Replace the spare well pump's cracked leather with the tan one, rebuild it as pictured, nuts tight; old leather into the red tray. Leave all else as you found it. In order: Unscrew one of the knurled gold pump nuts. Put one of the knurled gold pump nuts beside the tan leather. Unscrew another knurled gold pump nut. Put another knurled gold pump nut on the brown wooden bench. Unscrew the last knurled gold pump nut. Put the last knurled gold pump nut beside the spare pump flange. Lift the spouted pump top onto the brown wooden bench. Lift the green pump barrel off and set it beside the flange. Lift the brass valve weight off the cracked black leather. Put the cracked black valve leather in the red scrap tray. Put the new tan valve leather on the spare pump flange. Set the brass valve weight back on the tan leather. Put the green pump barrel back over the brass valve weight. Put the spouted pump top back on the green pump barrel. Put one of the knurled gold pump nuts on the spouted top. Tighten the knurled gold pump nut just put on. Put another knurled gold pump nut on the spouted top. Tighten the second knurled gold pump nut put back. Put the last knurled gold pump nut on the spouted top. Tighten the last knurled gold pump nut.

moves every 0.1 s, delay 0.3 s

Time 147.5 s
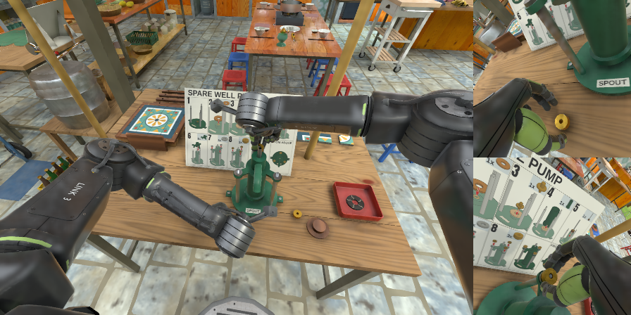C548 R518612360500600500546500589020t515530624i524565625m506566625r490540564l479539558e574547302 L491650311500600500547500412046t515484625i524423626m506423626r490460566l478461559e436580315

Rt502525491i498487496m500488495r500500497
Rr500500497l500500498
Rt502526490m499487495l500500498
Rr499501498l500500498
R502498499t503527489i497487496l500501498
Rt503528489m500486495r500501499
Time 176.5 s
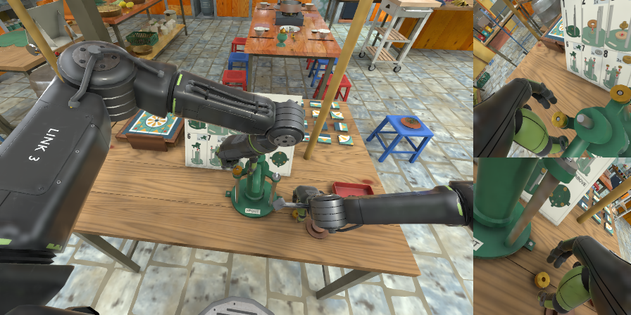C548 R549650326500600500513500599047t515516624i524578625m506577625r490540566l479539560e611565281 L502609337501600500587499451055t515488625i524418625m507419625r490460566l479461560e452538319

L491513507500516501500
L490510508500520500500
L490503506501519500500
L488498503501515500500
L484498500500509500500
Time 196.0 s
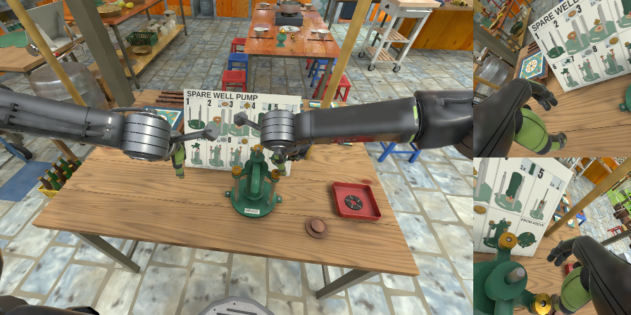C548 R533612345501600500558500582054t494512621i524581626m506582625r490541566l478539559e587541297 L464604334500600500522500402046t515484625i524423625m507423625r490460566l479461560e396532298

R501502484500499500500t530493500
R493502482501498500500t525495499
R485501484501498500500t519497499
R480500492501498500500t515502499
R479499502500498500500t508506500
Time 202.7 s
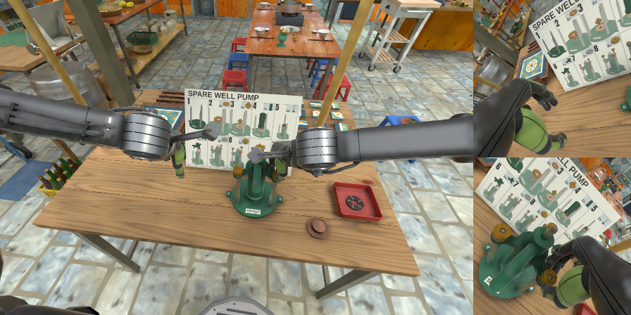C548 R528612335499600500502500600019t514528624i524561626m506563625r490541560l479540554e600540290 L464604334500600500522500402046t515484625i524423625m507423625r490460566l479461560e397532298

R502499498500553499500t506534486i496482493m499481491l500501498
R502498497499540499500t508533486m500481491r500501498
R502498497499526499500
R502498496500520500500r500501499
R501498496500519500500e484496504
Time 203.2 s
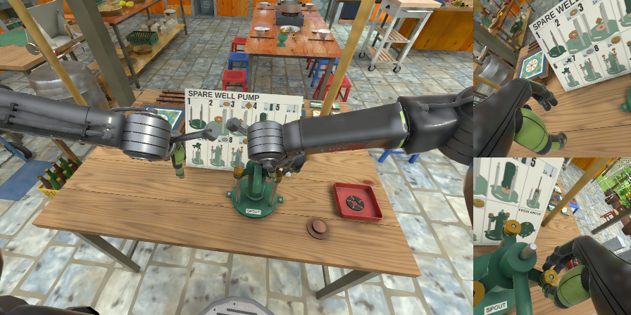C548 R529612335499600500578500562017t511530623i525560625m504564625r490542557l478541552e581543300 L465604334500600500522500402046t515484625i524423625m507423625r490460566l479461560e398532298

R501498497499518500500t510532486i496480492e483490503
R500498497499517500500e485489502
R500498497500511500500
hold
R501499498500498500500t512532486
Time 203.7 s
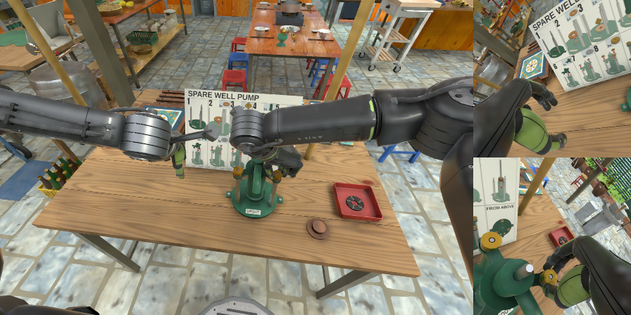C548 R529613335500600500595500533018t511530623i525561626m506564625r490543556l478541551e574541301 L464604333500600500522500402046t515484625i524423625m507423625r490460566l479461560e397532298

hold
hold
hold
hold
R501498498499507501500e494498501
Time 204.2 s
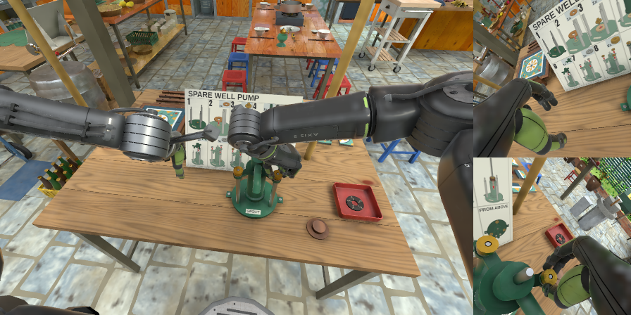C548 R529613335500600501595499532018t512530623i525561626m506564625r490543556l478541551e573541302 L464604333500600500522500402046t515484625i524423625m507423625r490460566l479461560e397532298

R501498498500514501500t513533486i495479491e490494501
R500498498500517501500
R500498498500516500500
R500498498500510500500
hold
R500498498499501501500
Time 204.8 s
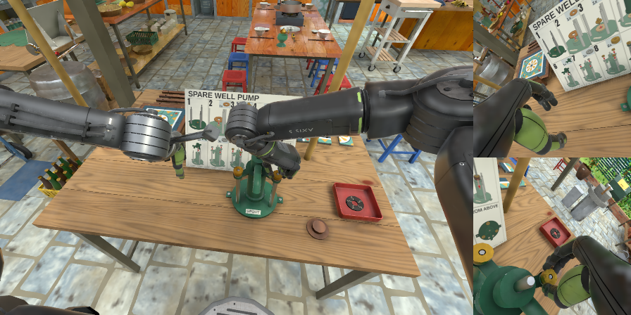C548 R529613335500600501599500513018t513529624i525561626m506564625r490543556l478541551e569540302 L464604334500600500522500402046t515484625i524423625m507423625r490460566l479461560e397532298

hold
Rt513533485m499480490
Rt511525490i496484493m500485493
Rt504509498i498495498m500495498
R500497498t499499500i500501500m501501500
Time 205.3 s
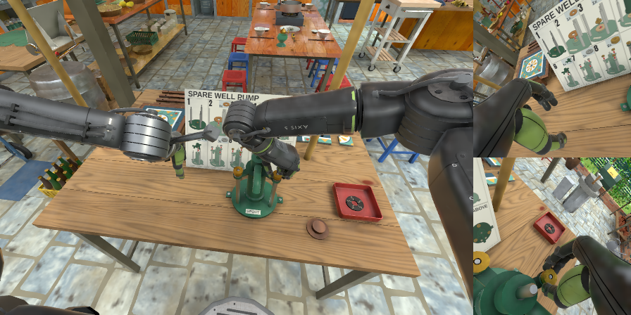C548 R529613335500600500600500508018t513529624i525560626m506564625r490543556l478541551e569541302 L464604333500600500522500402046t515484625i524423625m507423625r490460566l479461560e397532298

Rt499497500i500503500m500503500
R501495498t500495500i500504500m500504500
R503488498500498501500t501490500i499513499m500510499r500499502l500499501e501486497
R506482497500496501500t502493501i498513499m501509500r500498506l501498505e503476494
R513484494500490500500i498508499m501504500r500500505l500499504e513478492
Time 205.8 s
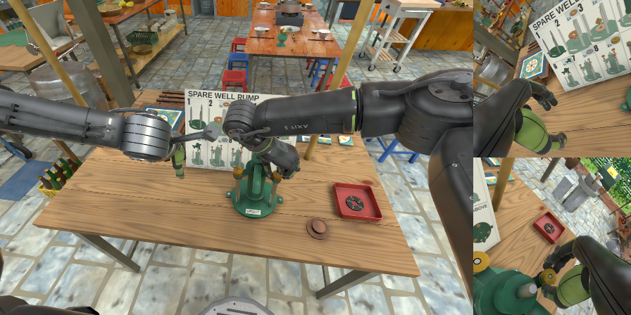C548 R529613335500600500600500507023t513527624i526564626m506567626r490543556l478541551e569540302 L464604334500600500522500402046t515484625i524423625m507423625r490460566l479461560e397532298

R520491491500484500500t501500500i499500500r500499503l500499503
R524496490500482500500r500500502l500500502
R524497490500481500500r500500502
R523497490500481500500r500500502
R523497490500481501500r500500502l500500502
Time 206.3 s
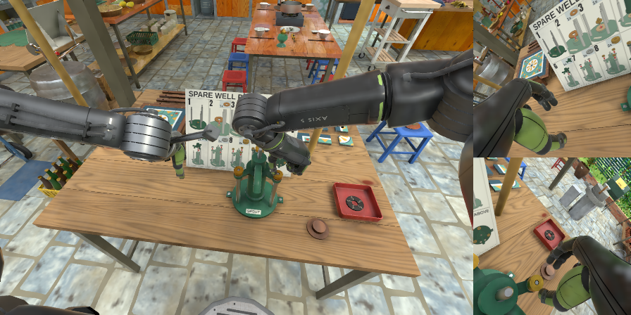C548 R535606332500600500597500525039t514520624i524575625m506574625r490541561l478540556e578531298 L465604334500600500522500402046t515484625i524423625m507423625r490460566l479461560e398532298

R523498490500481501500r500500502
R523498489500481500500
R523498489500482500500r500500502l501500501e534502479
R523497490500482500500r500499501e535504476
R523498490500481500500
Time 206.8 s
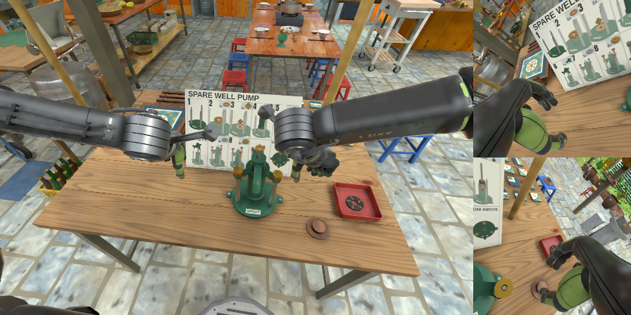C548 R547606328499600500582501557038t515520624i524574625m507574625r490541565l478539558e596528289 L464604334500600500522500402046t515484625i524423625m507423625r490460566l479461560e397532298

R523498490500481500500
R522497490500481500500
R520498490500483500500
R513498494500489501500
hold
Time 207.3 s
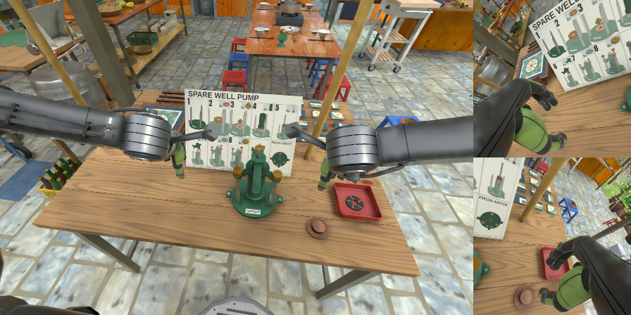C548 R559604323500600500557500582038t515520624i524574625m507574625r490540566l479539559e614530273 L464604334500600500522500402046t515484625i524423625m507423625r490460566l479461560e397532298

hold
hold
hold
R500499498
hold
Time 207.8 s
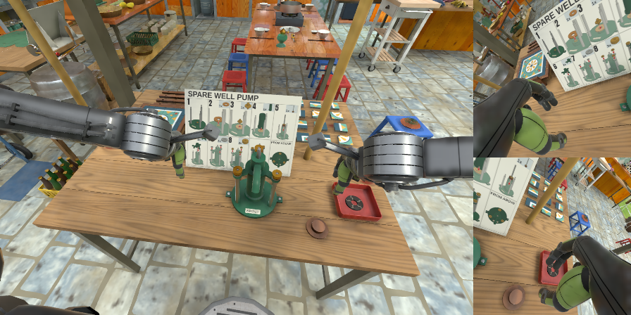C548 R563604321499600500546501589038t515520624i524574625m507574625r490540566l479539559e619531268 L464604334500600500522500402046t515484625i524423625m507423625r490460566l479461560e397532299

hold
hold
hold
hold
hold
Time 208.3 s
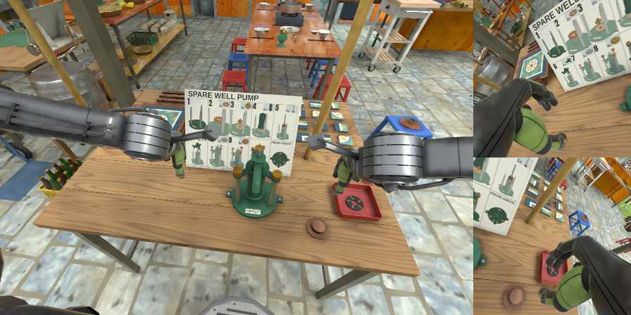C548 R563604321499600500546501589038t515520624i524574625m507574625r490540566l479539559e619531268 L464604334500600500522500402046t515484625i524423625m507423625r490460566l479461560e397532299

hold
hold
hold
hold
hold
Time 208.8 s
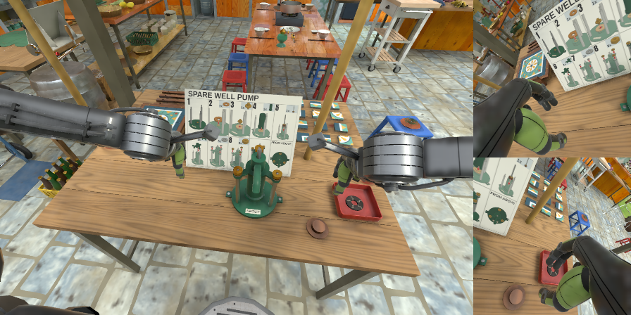C548 R563604321499600500546501589038t515520624i524574625m507574625r490540566l479539559e619531267 L464604334500600500522500402046t515484625i524423625m507423625r490460566l479461560e397532298

hold
hold
hold
hold
hold
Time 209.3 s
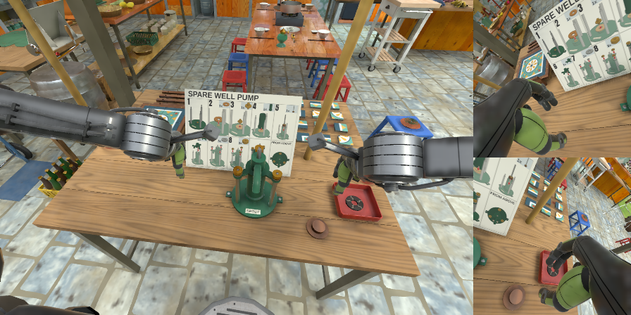C548 R563604321499600500546501589038t515520624i524574625m507574625r490540566l479539559e619531267 L464604334500600500522500402046t515484625i524423625m507423625r490460566l479461560e397532298

done
